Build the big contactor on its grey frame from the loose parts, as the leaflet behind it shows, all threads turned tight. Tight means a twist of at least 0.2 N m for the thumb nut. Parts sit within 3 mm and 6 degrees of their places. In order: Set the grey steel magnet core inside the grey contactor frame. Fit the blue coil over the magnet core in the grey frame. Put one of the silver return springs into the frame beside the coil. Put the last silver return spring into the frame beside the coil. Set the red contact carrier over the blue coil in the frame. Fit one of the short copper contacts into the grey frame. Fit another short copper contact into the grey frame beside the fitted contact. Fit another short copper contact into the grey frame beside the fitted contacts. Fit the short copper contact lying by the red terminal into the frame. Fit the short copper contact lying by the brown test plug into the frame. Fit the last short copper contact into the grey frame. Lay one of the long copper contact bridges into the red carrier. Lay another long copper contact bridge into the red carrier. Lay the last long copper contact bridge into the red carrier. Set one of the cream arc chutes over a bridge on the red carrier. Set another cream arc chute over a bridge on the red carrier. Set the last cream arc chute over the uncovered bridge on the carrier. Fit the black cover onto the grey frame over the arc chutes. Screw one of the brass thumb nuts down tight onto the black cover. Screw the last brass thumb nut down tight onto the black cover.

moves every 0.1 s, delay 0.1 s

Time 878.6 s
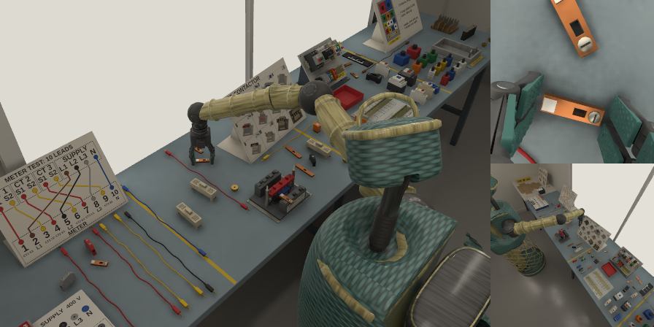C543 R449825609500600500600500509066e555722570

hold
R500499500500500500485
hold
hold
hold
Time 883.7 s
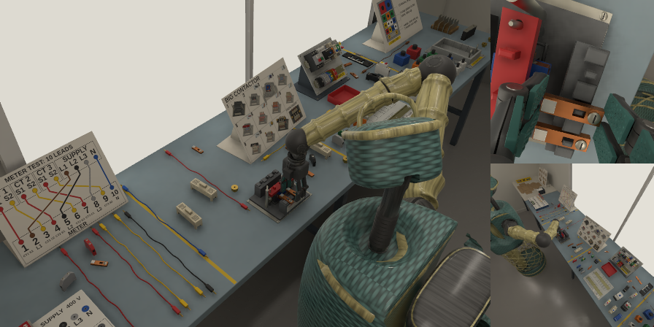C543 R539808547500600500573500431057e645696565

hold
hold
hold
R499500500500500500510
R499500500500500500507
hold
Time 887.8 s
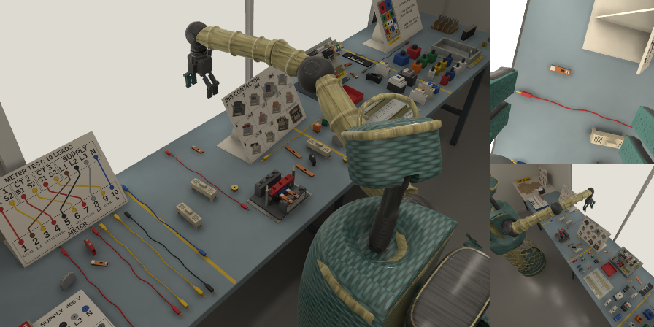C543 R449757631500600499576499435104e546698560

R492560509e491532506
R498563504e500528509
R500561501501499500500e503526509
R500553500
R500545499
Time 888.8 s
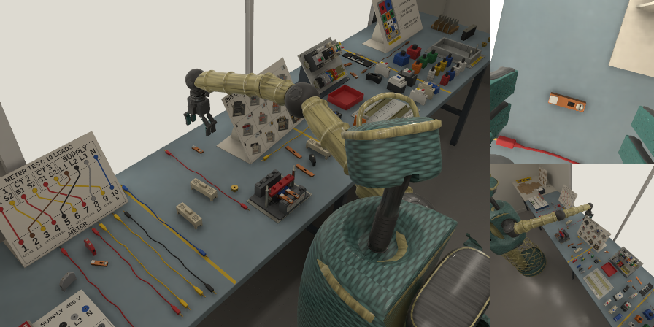C543 R447803633500600500577500436104e542721564

R500501499
hold
hold
R497504496500500500462
R493509491
R489516486
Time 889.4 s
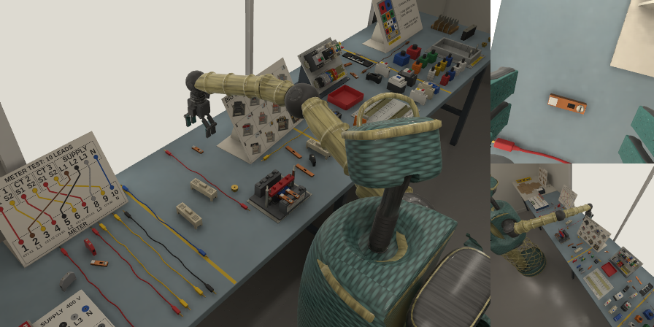C543 R446805632500600500577500436092e542721563

R488521485
R492525489
R496526494e497517501
R499525498e499518502
R500523500e498515500
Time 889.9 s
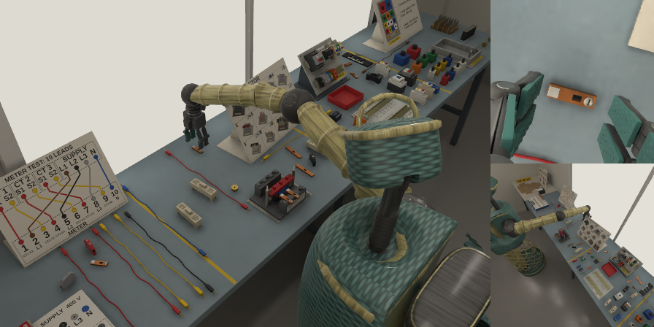C543 R442818627500600500577500436066e539728563

R500516499e497509500
R500510499
R500505500
hold
hold
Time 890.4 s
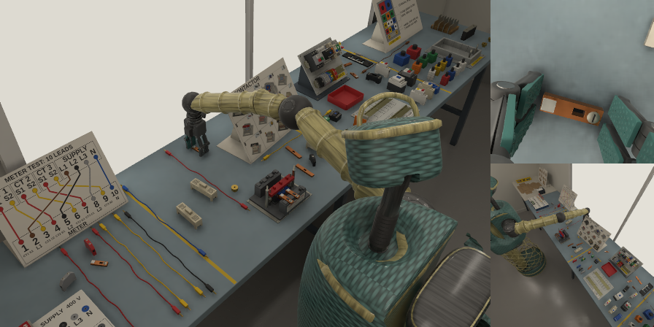C543 R442825627500600500577500436066e538732563

R500498499500500500485
hold
hold
hold
hold
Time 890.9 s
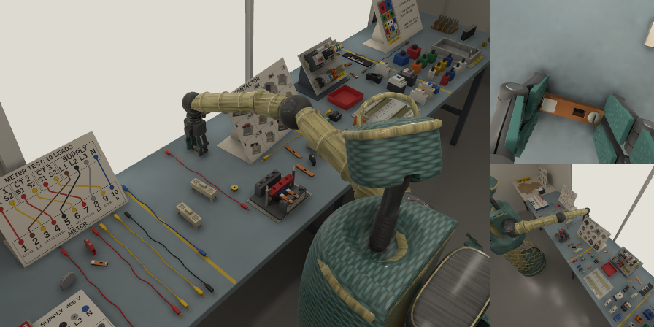C543 R442824627500600500577500436057e538731563

R499500500500500501493
R499500500500500500504
hold
R500500499
hold
hold
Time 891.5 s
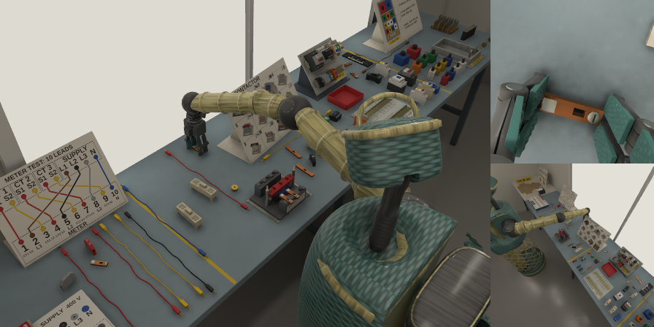C543 R442824627500600500577500436057e538732563

hold
R500492500
R500482500
R500467500
R500457499
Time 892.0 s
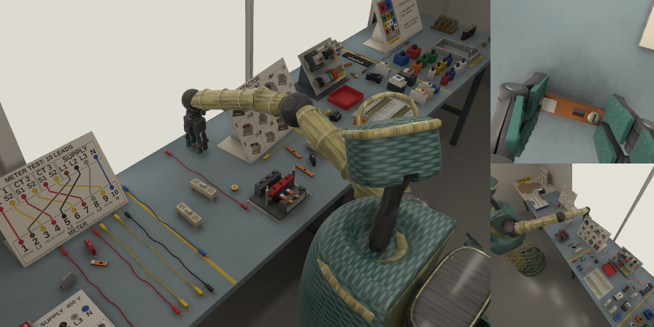C543 R442817627500600500577500436057e539727563

R500445499
R500439499e508470498
R500435499500501500500
R501436499
R503435497
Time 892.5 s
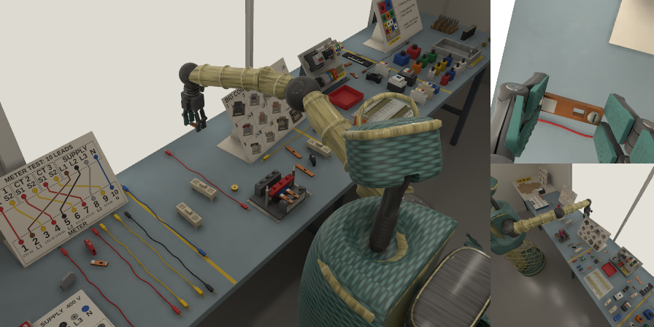C543 R442785627500600500576501435057e543709561

R507437493
R515439489499501500500e523465499
R523444484e535464502
R532454476
R540465469
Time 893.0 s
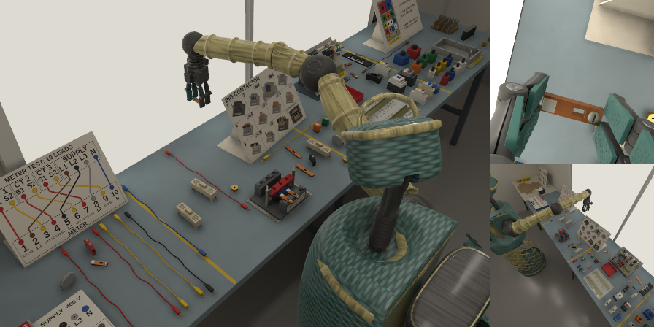C543 R453754620500600500575501434057e558689561

R547478464
R551490462499501500500e567474504
R552497462e567482503
R552500462e563487501
R552501461e561490498
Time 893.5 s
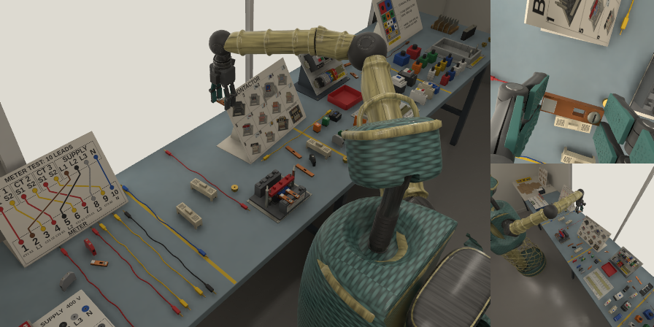C543 R480748601499600501575501434057e594674562

R552500460499501499500e559493496
R552500460e558497495
R551500460e559500494
R552501461e557504493
R552501461498501499500e557508492
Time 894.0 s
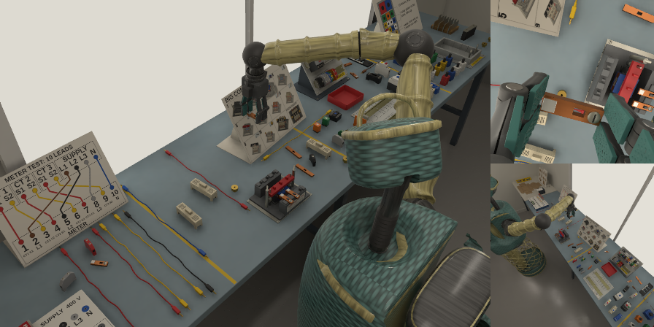C543 R509748580499600501574501433057e627673559

R552500461e557513492
R551501461e557517491
R549505463e552523492
R545512465e548531495
R537525471499501499500e539545503
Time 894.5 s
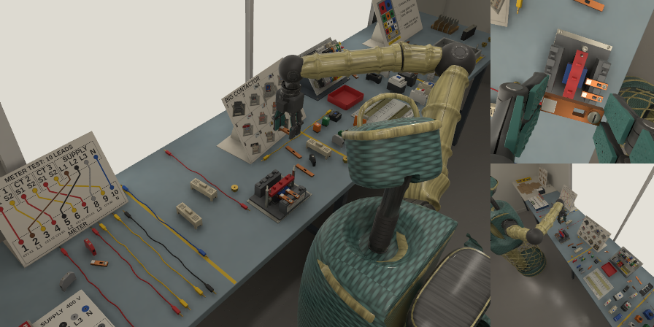C543 R536750560499600501573501432057e657684555

R529539478e530553509
R519552486e518545509
R510559492e508533508
R504560495
R501556497
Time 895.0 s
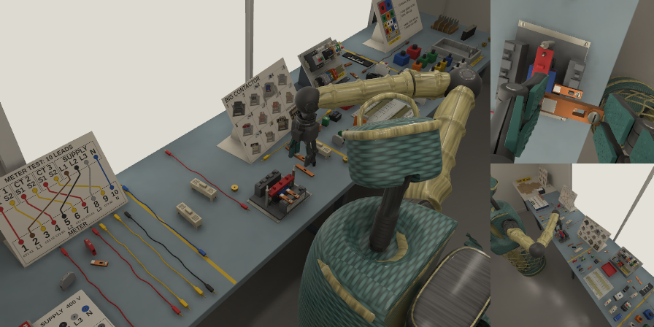C543 R546778554500600500573499432057e665705559

R500549499
R500542499
R500533499
R499526499e496509505
R500518499e497506503
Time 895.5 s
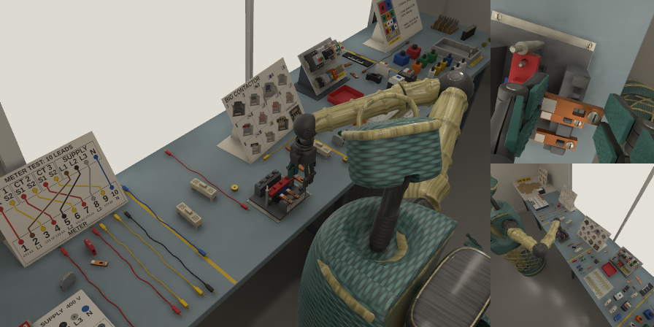C543 R546799553500600500573500432057e661709563

R500512499e498503502
R500505500e499501501
hold
hold
hold
R499505499
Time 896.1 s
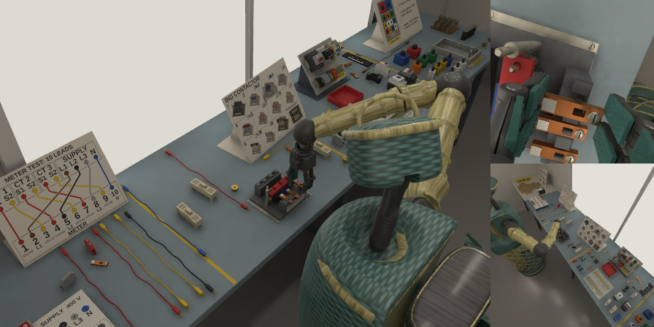C543 R546803554500600500573500432057e661710563

R498509499
R499510499
R499508500
R500507500
R500507499
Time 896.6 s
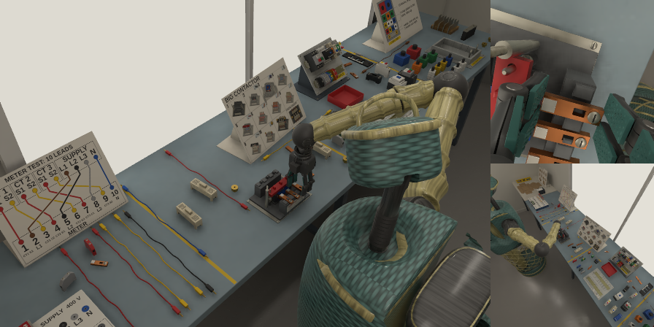C543 R545807554500600500573500432057e659709564

hold
hold
hold
R500501500501500500510
R500501500501500500507
hold
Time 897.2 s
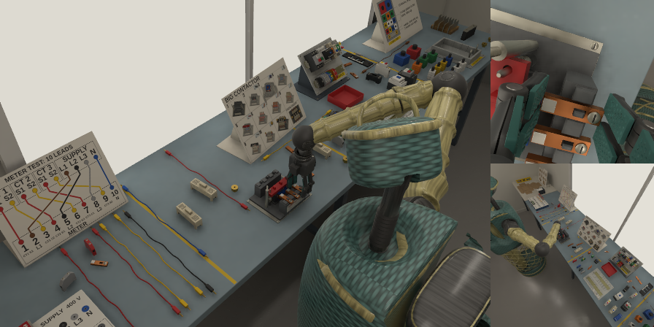C543 R546809553500600500573500432063e658710564

hold
R499499499
hold
hold
hold
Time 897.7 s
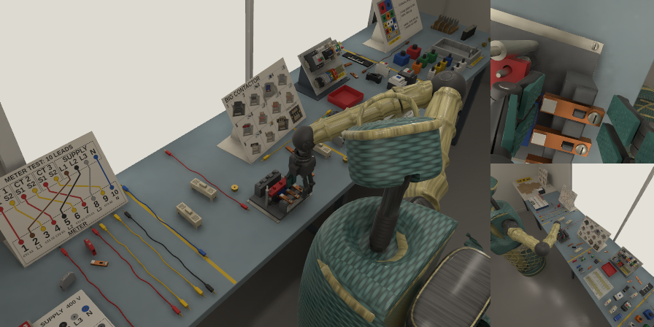C543 R545809553500600500573500432064e658709565

R500491500
R500481500
R500470499e510498494
R499464499e510498494
R497466499
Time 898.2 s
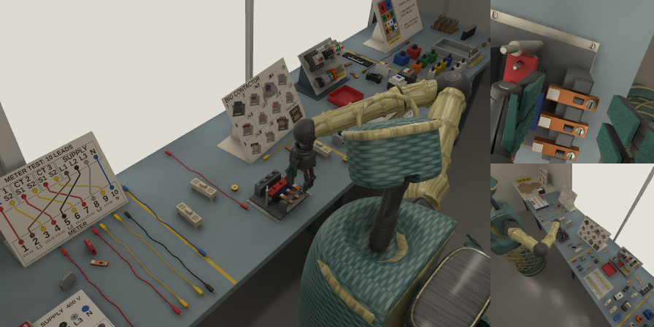C543 R545797553500600501573501432064e662709562

R492471497499501500540
R479477491499503500500
R466483484500505499500
R453490479500507499500e441458510
R445495475500510500500e432462509
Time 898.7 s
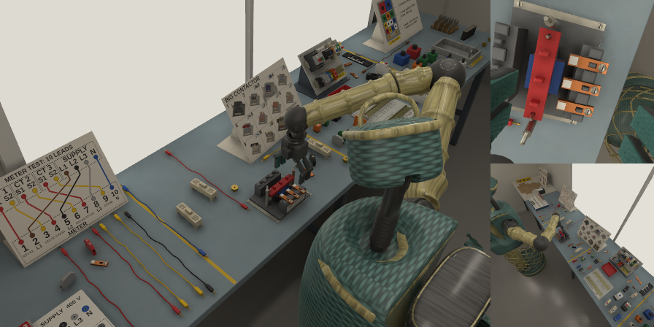C543 R532786547500600500568500426104e645693564

R442498473500514501500e426465506
R441499473500517501500e424468501
R439499473500520501500e424473497
R439499472499522501500e425478493
R439499472499526501500e427480488
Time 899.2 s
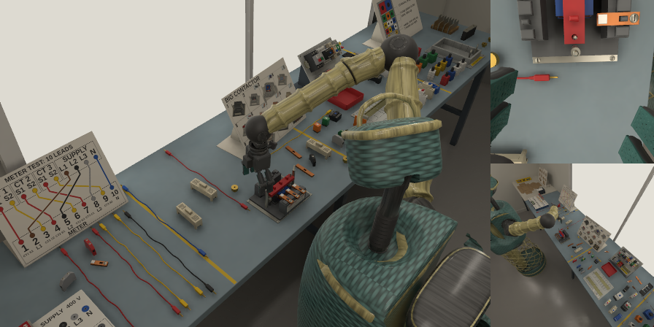C543 R500786532501600500540500408104e604676563

R439500473500529501500e428482484
R439500473500531501500e431485480
R439499473500532501500e433486476
R439499473500533501500e435488472
R439499474500533501500e438491470
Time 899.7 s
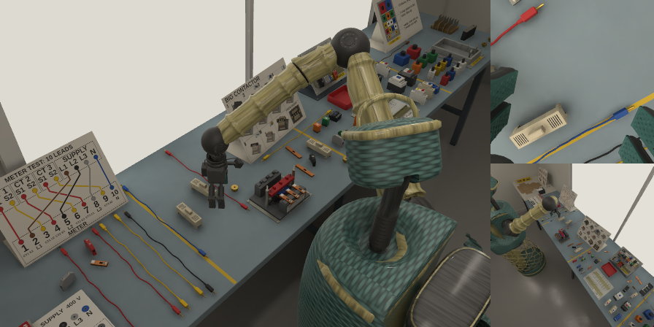C543 R467786517501600500483501401104e565667551

R439500473500533501500e440494467
R439500473500533501500e442496465
R439499474500534501500e444499463
R439499474500534502500e447501461
R439500474500533502500e449505459
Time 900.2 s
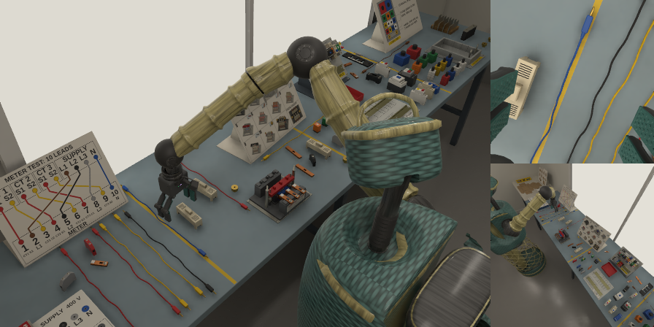C543 R434786502501600500428501430104e533666531

R439499474500532501500e450509458
R438499474501531501500e452512457
R439499474501529501500e454516458
R439501474500526501500e455523459
R440503475500523501500e457528459
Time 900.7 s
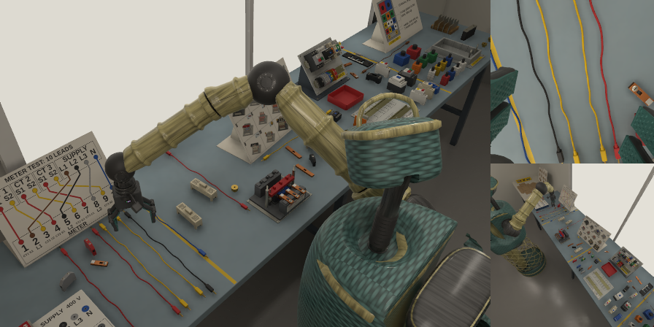C543 R401786486501600500402501479104e507674508

R443508476500519501500e459534461
R446513478501516502500e462539463
R455519482501513502500e468541472
R466524487501511501500e475544485
R478526493500508501500e483538494
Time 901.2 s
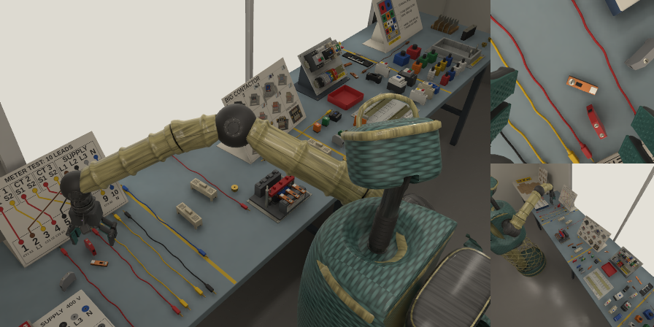C543 R375794474501600500400501507104e488696491

R487527497500504501500e491530499
R494520500501502502500e495519504
R498514501e499512507
R500506502
R501502501500500500500
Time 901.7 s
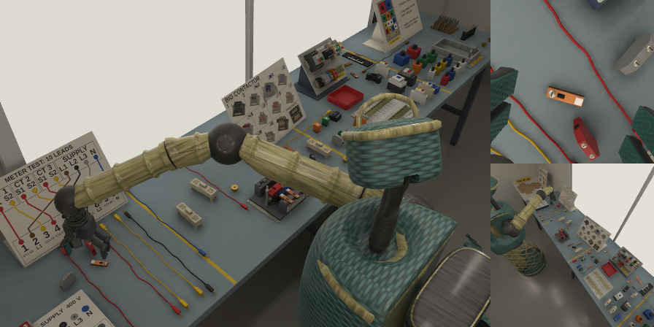C543 R372804473500600500401500511104e484707492

hold
R500500500
R500500501500500500462
R501504504
R502510507
